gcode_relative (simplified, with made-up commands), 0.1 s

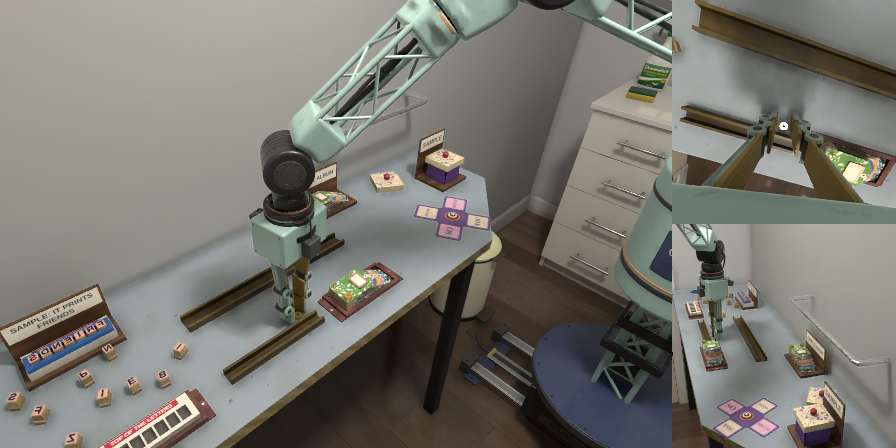R 852 -529 27, 1 -1 -100, -99 -15 -1, 25. Camera 1249 4 726, -56 -58 -59, -72 69 1

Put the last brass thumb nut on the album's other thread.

G91 G1 X-0.6 Y0.6 Z-0.2 A0.0 B0.0 C0.5 S10.3
